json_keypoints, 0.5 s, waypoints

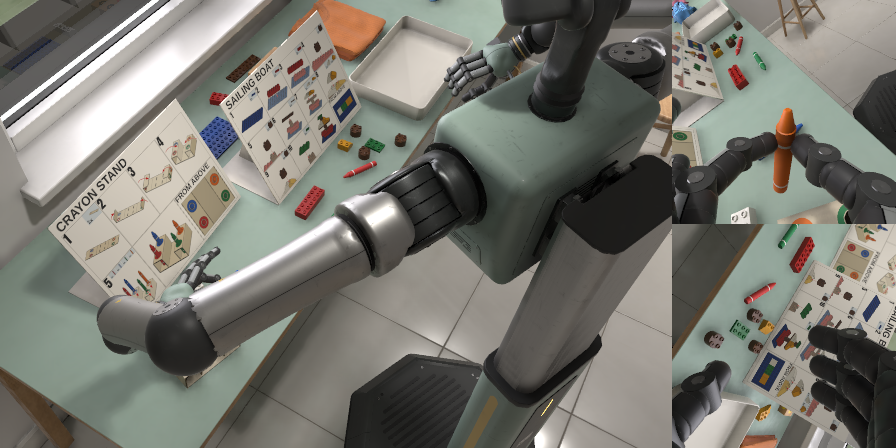R 458 -301 263, 34 69 -64, 14 64 75, 56, tips 0 -48 145, 23 26 146, 0 26 147, -23 27 147. L 359 412 164, 14 -88 -45, -87 10 -48, 8, tips 0 14 145, 23 -77 145, 0 -12 147, -23 -78 145. Base. Camera -328 697 1336, 47 -39 -79, -60 -80 3
{"right": {"points": [417.4, -383.6, 340.2, 453.1, -325.8, 234.2, 463.4, -276.9, 291.7], "thumb": [0.0, -47.8, 145.1], "index": [23.0, 25.7, 146.3], "middle": [0.0, 26.1, 146.7], "ring": [-23.0, 26.6, 146.9]}, "left": {"points": [342.2, 517.8, 217.8, 347.0, 413.2, 157.4, 371.6, 410.3, 171.0], "thumb": [0.0, 14.1, 144.5], "index": [23.0, -77.5, 145.0], "middle": [0.0, -11.8, 146.6], "ring": [-23.0, -77.6, 145.4]}, "base": [0.0, 0.0, 0.000]}

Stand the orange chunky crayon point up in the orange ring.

{"right": {"points": [417.4, -383.5, 340.2, 453.1, -325.6, 234.3, 463.4, -276.8, 291.7], "index": [23.0, 25.8, 145.8], "middle": [0.0, 26.5, 146.9], "ring": [-23.0, 26.4, 147.0]}, "left": {"points": [363.8, 563.8, 186.3, 380.5, 451.5, 146.1, 400.0, 455.7, 147.4], "thumb": [0.0, 8.4, 142.2], "middle": [0.0, -2.0, 142.5], "ring": [-23.0, -78.1, 145.0]}}
